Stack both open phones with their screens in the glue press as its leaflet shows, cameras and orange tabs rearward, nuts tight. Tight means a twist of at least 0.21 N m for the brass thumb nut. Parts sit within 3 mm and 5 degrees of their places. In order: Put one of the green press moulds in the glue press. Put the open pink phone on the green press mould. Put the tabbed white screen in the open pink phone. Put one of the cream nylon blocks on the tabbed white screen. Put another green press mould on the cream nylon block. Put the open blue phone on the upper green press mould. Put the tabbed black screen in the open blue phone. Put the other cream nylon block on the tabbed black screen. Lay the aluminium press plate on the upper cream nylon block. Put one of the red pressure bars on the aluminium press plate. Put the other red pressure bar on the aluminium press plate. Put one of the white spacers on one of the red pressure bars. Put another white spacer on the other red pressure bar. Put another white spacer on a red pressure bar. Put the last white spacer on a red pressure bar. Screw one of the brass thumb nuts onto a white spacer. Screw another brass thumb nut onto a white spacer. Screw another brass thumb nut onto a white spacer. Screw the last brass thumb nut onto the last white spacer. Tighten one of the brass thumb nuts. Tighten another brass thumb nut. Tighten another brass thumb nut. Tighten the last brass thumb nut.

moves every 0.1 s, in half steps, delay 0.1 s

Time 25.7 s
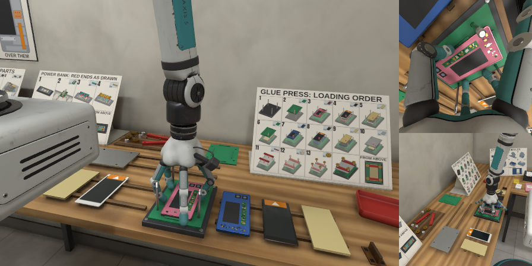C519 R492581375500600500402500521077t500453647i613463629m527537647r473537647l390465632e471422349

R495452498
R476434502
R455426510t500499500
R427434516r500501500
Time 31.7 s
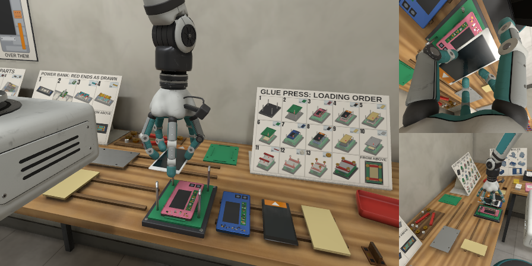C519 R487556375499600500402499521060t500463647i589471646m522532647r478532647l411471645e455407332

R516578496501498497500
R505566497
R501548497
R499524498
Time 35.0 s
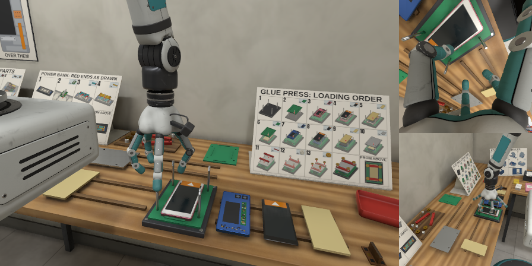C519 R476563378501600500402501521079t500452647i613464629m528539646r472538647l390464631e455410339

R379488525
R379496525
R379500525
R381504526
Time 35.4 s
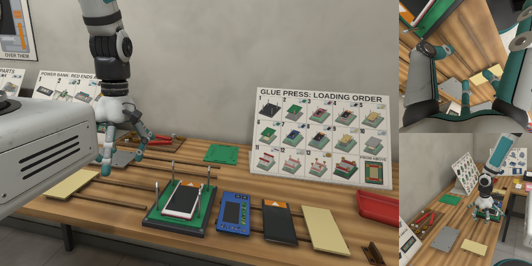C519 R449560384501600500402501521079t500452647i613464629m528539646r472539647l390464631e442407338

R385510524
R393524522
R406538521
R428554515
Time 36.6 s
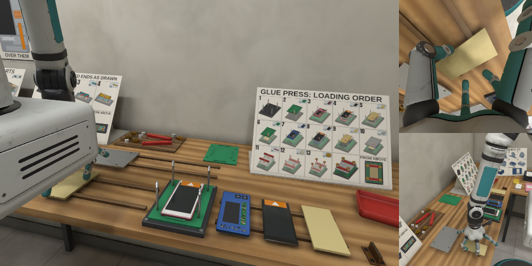C519 R414580392500600500402500521079t500452647i613464629m528539646r472539647l390464631e422421360

R502518499
R501520497
R501516497
hold
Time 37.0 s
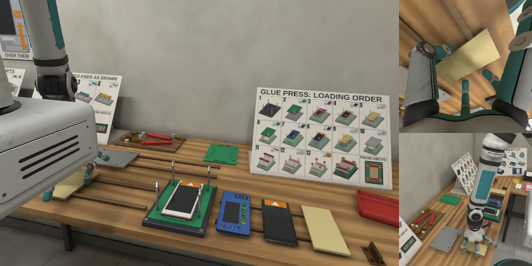C519 R414584392500600500402500521079t500452647i613464629m528539646r472539647l390464631e421423363

hold
Rt500502500m499499500r501498500l498499498
Rt500505500m497496500r503496500
Rt500509500m495493500r505493500
Rt500510500m494492500r506491500
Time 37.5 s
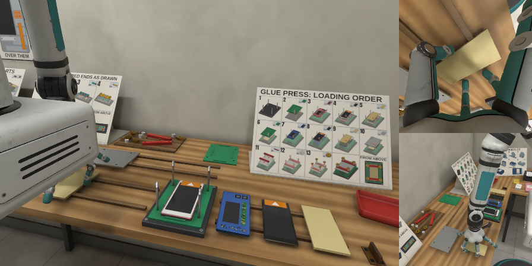C519 R414584392500600500402500521076t500454647i613464629m527538646r473537647l389464631e421424364

Rt500511500m493491500r507491500
Rt500499500m493491501r500501500
Rt500502499i499500500m500499500r501498499
Rt500504498i496501503m499497498r503496498l501500500
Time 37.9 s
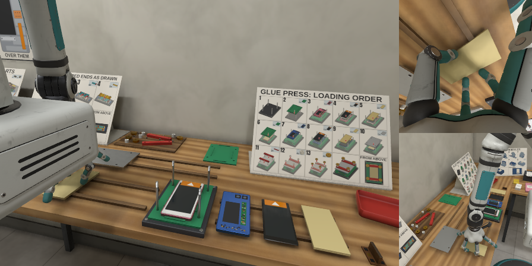C519 R414584392500600500402500521059t500463647i613464629m521531647r478531647l389464631e421423363

Rt500508497i494502505m499497497r504494497l503501503
Rt500508498i495502505m498496498r504494498l505502504
R501498497t500509498i494502505m497495498l505502504
R501494497t500509497i494502505m497494498r504493498l505502504
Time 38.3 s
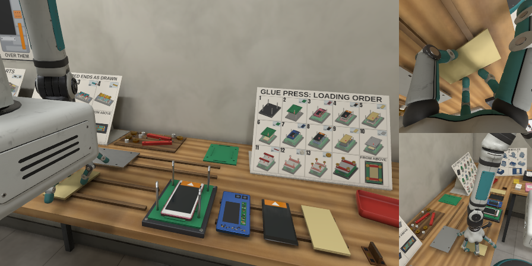C519 R414584392500600500402500521058t500463646i608465633m521531646r479531646l393465635e421424363

R502490499i494502505l506502504
R502484499i494502504l506502504
R501480497i493502504l505502503
R501484497i494502504l506502503
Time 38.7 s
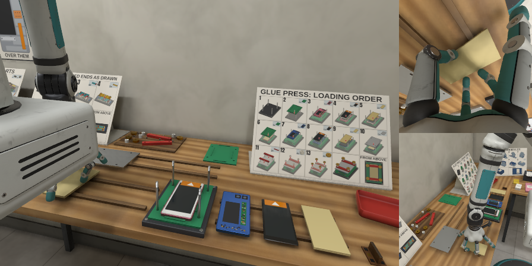C519 R414582392500600500402500521058t500463646i601467639m520531646r480531646l400468640e422422362

Ri493502504l505502503
Ri494502503l506502503
Ri496501502l505501503
R502494499i497501501l504501502
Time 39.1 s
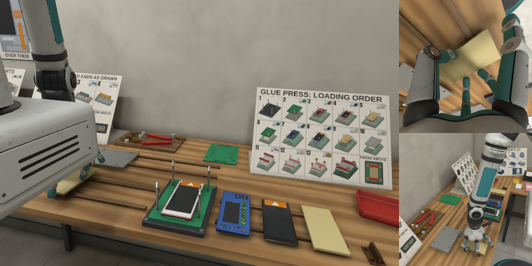C519 R414580392500600500402500521057t500463646i593470643m520531646r481531646l406470643e422421360

R503474498
R510448497
R529428490
R551420485
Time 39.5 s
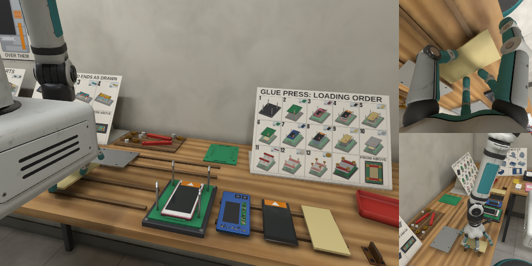C519 R415575392500600500402500521057t500463646i590471645m520531646r481531646l410471645e424417356

R575428483
R592446480
R602464477
R608478476
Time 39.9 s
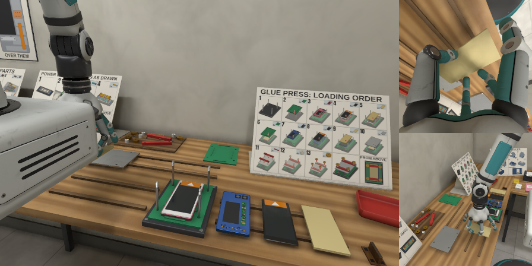C519 R430560388499600501402499521057t500463646i590471645m520531646r481531646l410471645e433407339

R611490474
R611496474
R612498475
R612500475
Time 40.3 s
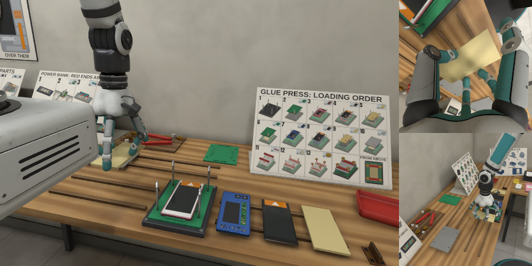C519 R454557383499600501402499521057t500463646i590471645m520531646r481531646l410471645e442406334

R611500474
R611502474
R606508477
R594520479
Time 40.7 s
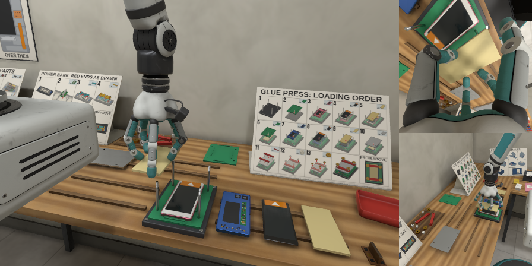C519 R479557378499600501402499521057t500463646i590471645m520531646r481531646l410471645e452407333

R558550485
R524572493
R506568499
R500550500499500498500
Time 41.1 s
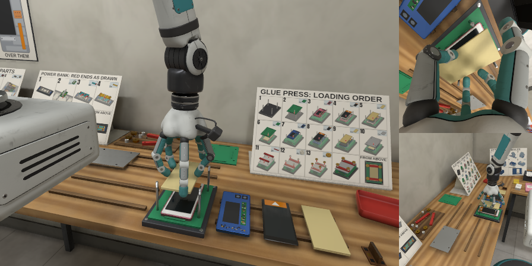C519 R492567375499600500402499521057t500463646i590471645m520531646r481531646l410471645e464413340

R499526498
hold
hold
hold
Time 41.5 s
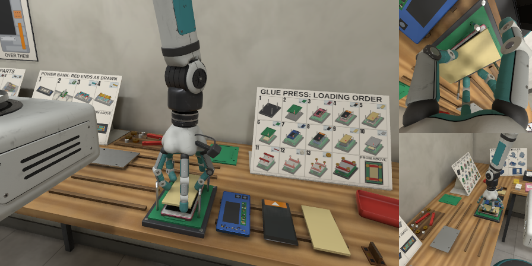C519 R492574375500600500402500521057t500463646i590471645m520531646r481531646l410471645e468417345

R500508500
R500516500
R499518498
R499514498
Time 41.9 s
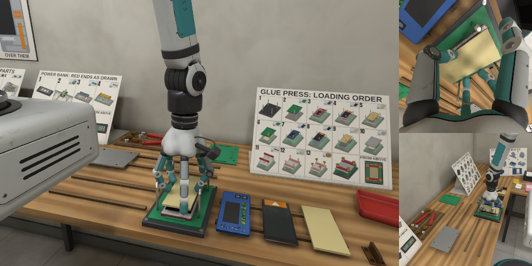C519 R493576375500600500402500521057t500463646i590471645m520531646r481531646l410471645e469418346

R499510498
R499508498i499500500r502493498
R501504497t500505498i505498497m500496499r500496499l495498497
Rt500499500i513496493m503501500r497500500l487496492
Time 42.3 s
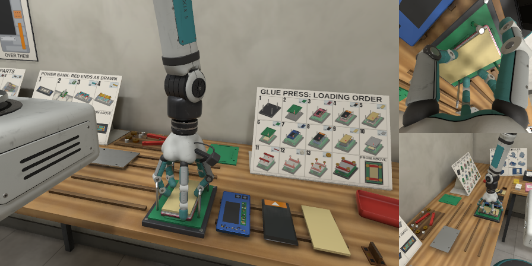C519 R492579375500600500402500521057t500463646i590471645m520531646r481531646l410471645e470420348

Rt500494500i519494489m505503500r495504500l483495490
Rm505504500r494504500l484495489
Ri511496491l488496491
hold
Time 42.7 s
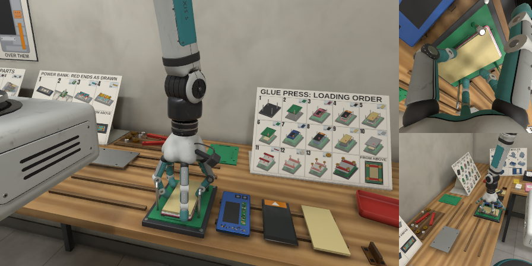C519 R493579375500600500402500521066t500459646i606466635m524533646r477533646l394466635e471420348

hold
Ri502499498
Rl498499498
hold
R499494498t500497500m501502500r499502500
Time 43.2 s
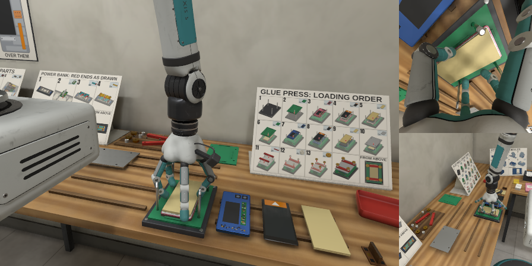C519 R493579375500600500402500521070t500457646i612463629m525535646r474535646l389464631e471420348

R499476498t500494500m503505500r497505500
R500452500t500491500m505507500r495508500
R502426508t500489500m506509500r494509500
R507412521t500491500m506508500r495507500
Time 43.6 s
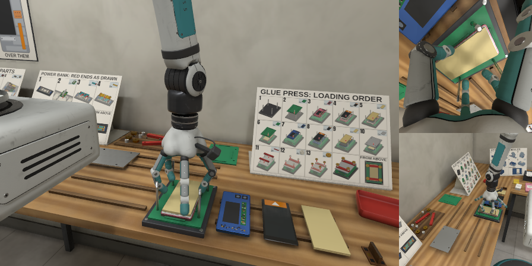C519 R493573375500600500402500521080t500452646i613463629m528539646r472539646l387463629e467417345

R520428551
R532456585500498500500
R540482604
R542496610r499501500
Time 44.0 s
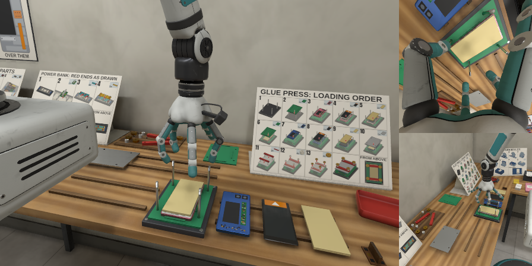C519 R497558386500600500402500521097t500443646i613463629m533546646r467545646l387463629e461412340

R542498610
R541498608
R541498608
R542498610
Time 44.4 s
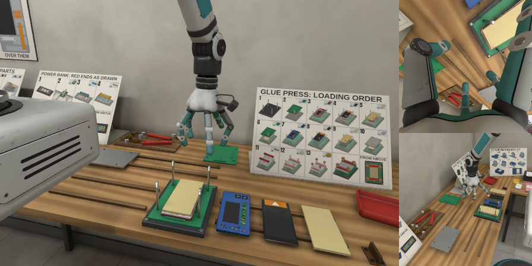C519 R506558411500600499402500521098t500443646i613463629m534546646r467546646l387463629e467421353

R541500608
R540504606
R538512600
R536524592
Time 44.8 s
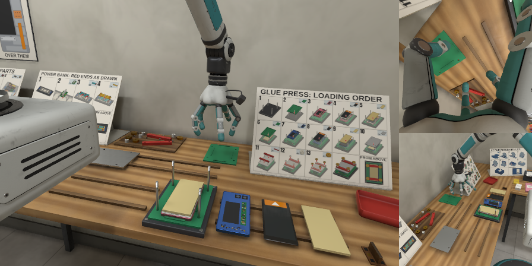C519 R515558436500600499402500521098t500443646i613463629m534546646r467546646l387463629e472436366

R531540579
R525554564
R517564546
R510568529
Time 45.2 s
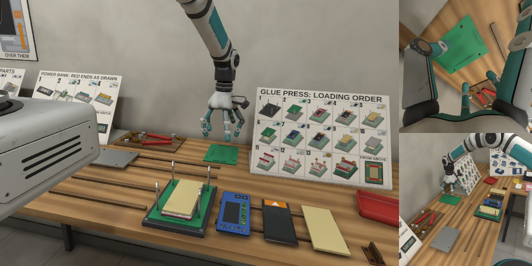C519 R522567454500600499402500521098t500443646i613463629m534546646r467546646l387463629e477456377

R506560515
R503544505
R502522499
hold
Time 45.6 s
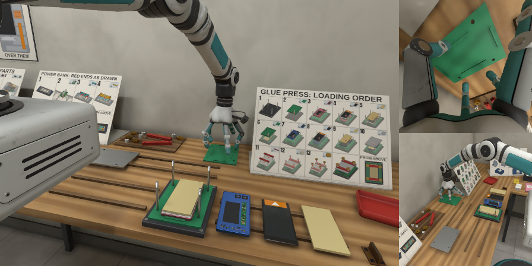C519 R524580459500600499402500521098t500443646i613463629m534546646r467546646l387463629e478470381

hold
R499498498
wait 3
R497498499
hold
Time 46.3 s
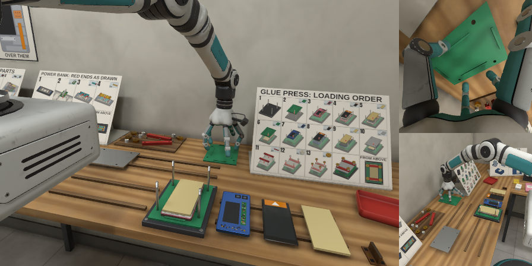C519 R524581459500600500402500521098t500443646i613463629m534546646r467546646l387463629e478470381

hold
hold
R502514495
R502526492t500502500m499498500r501498500
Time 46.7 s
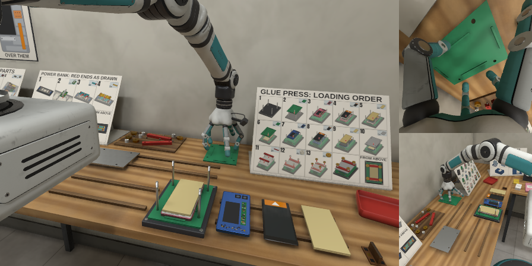C519 R523582459500600500402500521098t500443646i613463629m534546646r467546646l387463629e478470381

R501520493t500505500m497496500r503496500
R501504497t500509500m495493500r505493500
Rt500510500m494491500r506491500
Rt500511500m493491500r507491500
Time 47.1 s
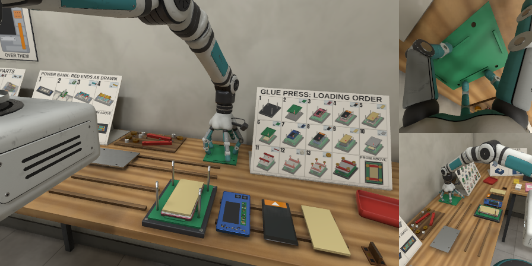C519 R524586458500600500402500521086t500449646i613463629m530542646r470541646l387463629e479473381

Rt500499500m493491500r507491500
Rt500502500m499499500r501498500l501500501
Rt500505499i496501503m498497499r502497499l503501503
Rt500512497i494502505m497495498r503495498l506502506
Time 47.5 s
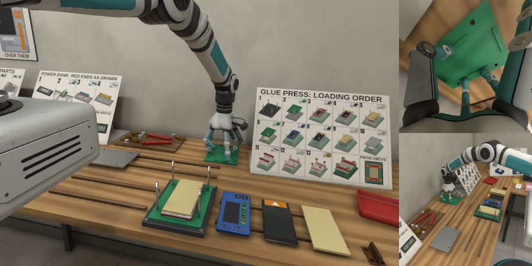C519 R524585458500600500402500521072t500453646i612463629m525535646r475535647l387463629e479473381

Rt500512497i494502505r504494498l507503507
Ri494502505l507503506
Ri494502505l507502506
Ri494502504
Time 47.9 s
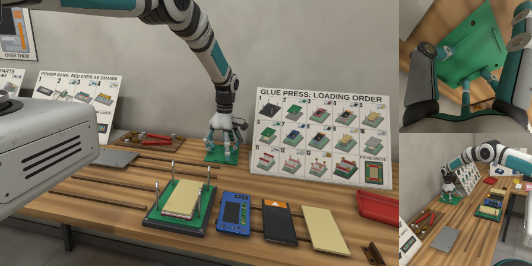C519 R524585458500600500402500521072t500454646i605466635m524536646r476536646l396466637e479473381

R498504497i494502504l503501502
R498506497i494502504
Ri494502504l502501501
Ri493502504l503501502
